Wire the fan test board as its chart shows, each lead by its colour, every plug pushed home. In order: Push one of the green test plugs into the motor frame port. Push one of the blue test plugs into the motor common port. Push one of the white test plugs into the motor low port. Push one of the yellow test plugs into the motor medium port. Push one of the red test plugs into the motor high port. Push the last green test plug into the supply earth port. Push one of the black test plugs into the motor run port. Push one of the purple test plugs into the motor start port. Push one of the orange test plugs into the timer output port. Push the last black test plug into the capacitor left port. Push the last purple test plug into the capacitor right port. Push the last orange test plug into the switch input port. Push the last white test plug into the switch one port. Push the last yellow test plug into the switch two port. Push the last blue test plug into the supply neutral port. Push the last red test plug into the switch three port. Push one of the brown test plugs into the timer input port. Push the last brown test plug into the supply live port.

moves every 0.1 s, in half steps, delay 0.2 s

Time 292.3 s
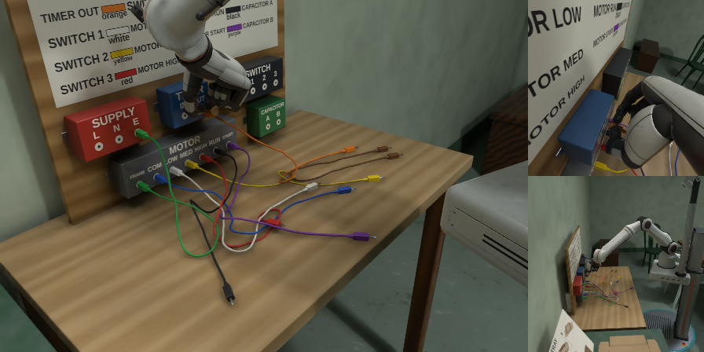C530 R464585472470591529567499574000t525554655i527581656m509564589r486561580l469560572e551480398

R509504499505502504500i500503500
R509506499504504506500t500494500i500505500m500500501r500500501l500500501
R508504496502504505500t500494500i499504500m500499507r500500504l500499502
R505500498503502503500i498503500m500499508r500497508l501497507
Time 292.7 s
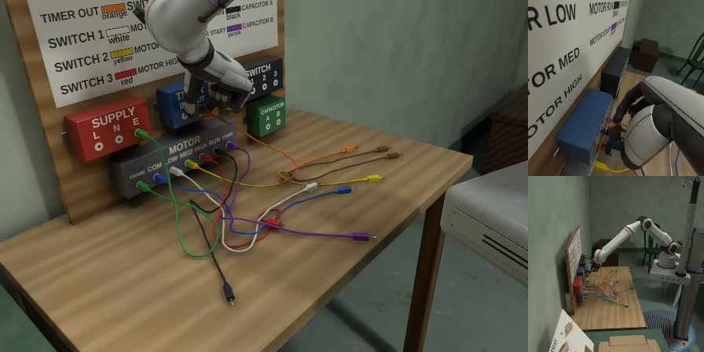C530 R465586472469590531568499573002t524551655i527584656m509564589r486561580l469560572e551480397

Rm500500508r500498505l501498504
Rm500499508r500497507l501498507
Rm500498506r500498506l501499506
Rt500504500i500498500m500499505r500499506l501499506
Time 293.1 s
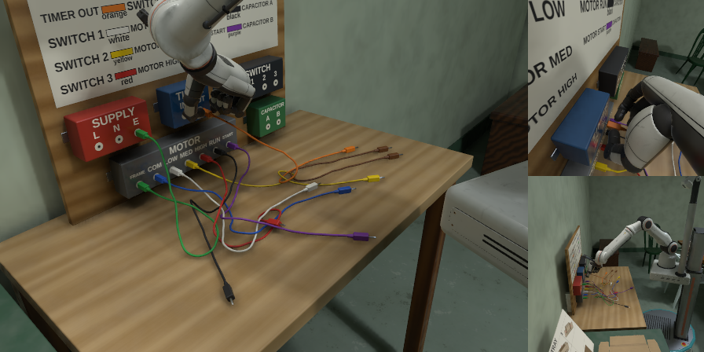C530 R465587472467589532569499572009t524546655i525588656m509563599r486559587l469557578e551479397

Rt500506500i500496500
Ri500495500
Rt500503500i500495500
Rt500502500i500495500
